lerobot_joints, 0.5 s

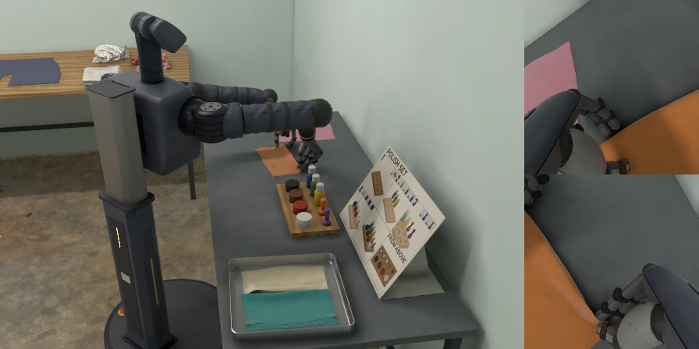R joints 91 43 -118 89 79 -54 68, 557 -230 23, -37 17 -91, 89 -22 -40, 0, tips 17 33 124, 24 45 124, 6 43 124, -10 43 56, -22 42 51. L joints 72 -5 -81 37 68 -58 11, 658 -61 22, -22 10 -97, -82 52 24, 36, tips 15 -21 125, 23 -72 125, 7 -73 125, -10 -41 66, -21 -39 59. Torso joints 668. Base. Camera -996 -1266 1070, 68 54 -50, 62 -79 -1
{"right_j1.pos": 91.2, "right_j2.pos": 42.8, "right_j3.pos": -118.1, "right_j4.pos": 88.9, "right_j5.pos": 79.3, "right_j6.pos": -53.6, "right_j7.pos": 68.3, "right_grip.pos": 0, "right_thumb_x.pos": 16.6, "right_thumb_y.pos": 33.5, "right_thumb_z.pos": 123.5, "right_index_x.pos": 24.5, "right_index_y.pos": 45.5, "right_index_z.pos": 124.0, "right_middle_x.pos": 5.6, "right_middle_y.pos": 43.4, "right_middle_z.pos": 123.6, "right_ring_x.pos": -10.2, "right_ring_y.pos": 43.1, "right_ring_z.pos": 56.1, "right_little_x.pos": -22.0, "right_little_y.pos": 41.7, "right_little_z.pos": 51.0, "left_j1.pos": 71.6, "left_j2.pos": -5.1, "left_j3.pos": -80.9, "left_j4.pos": 36.6, "left_j5.pos": 67.6, "left_j6.pos": -58.4, "left_j7.pos": 11.4, "left_grip.pos": 37, "left_thumb_x.pos": 15.1, "left_thumb_y.pos": -21.3, "left_thumb_z.pos": 124.5, "left_index_x.pos": 23.3, "left_index_y.pos": -71.7, "left_index_z.pos": 125.0, "left_middle_x.pos": 6.6, "left_middle_y.pos": -72.6, "left_middle_z.pos": 125.3, "left_ring_x.pos": -9.9, "left_ring_y.pos": -40.6, "left_ring_z.pos": 66.1, "left_little_x.pos": -21.0, "left_little_y.pos": -39.4, "left_little_z.pos": 59.2, "t1.pos": 667.7, "forward.pos": 0.0, "left.pos": 0.0, "turn_left.pos": 0.0}

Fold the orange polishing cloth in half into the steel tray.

{"right_j1.pos": 91.2, "right_j2.pos": 42.8, "right_j3.pos": -118.1, "right_j4.pos": 88.9, "right_j5.pos": 79.3, "right_j6.pos": -53.6, "right_j7.pos": 68.3, "right_grip.pos": 0, "right_thumb_x.pos": 16.9, "right_thumb_y.pos": 50.6, "right_thumb_z.pos": 117.3, "right_index_x.pos": 20.7, "right_index_y.pos": 38.0, "right_index_z.pos": 120.5, "right_middle_x.pos": 5.0, "right_middle_y.pos": 37.6, "right_middle_z.pos": 120.1, "right_ring_x.pos": -10.4, "right_ring_y.pos": 43.4, "right_ring_z.pos": 56.0, "right_little_x.pos": -21.5, "right_little_y.pos": 41.5, "right_little_z.pos": 51.2, "left_j1.pos": 71.4, "left_j2.pos": -4.4, "left_j3.pos": -81.1, "left_j4.pos": 38.0, "left_j5.pos": 67.3, "left_j6.pos": -58.4, "left_j7.pos": 12.1, "left_grip.pos": 22, "left_thumb_x.pos": 15.2, "left_thumb_y.pos": -29.8, "left_thumb_z.pos": 124.5, "left_index_x.pos": 23.3, "left_index_y.pos": -64.8, "left_index_z.pos": 125.0, "left_middle_x.pos": 6.6, "left_middle_y.pos": -63.9, "left_middle_z.pos": 125.3, "left_ring_x.pos": -9.9, "left_ring_y.pos": -40.9, "left_ring_z.pos": 66.1, "left_little_x.pos": -20.7, "left_little_y.pos": -39.4, "left_little_z.pos": 59.3, "t1.pos": 667.7, "forward.pos": 0.0, "left.pos": 0.0, "turn_left.pos": 0.0}
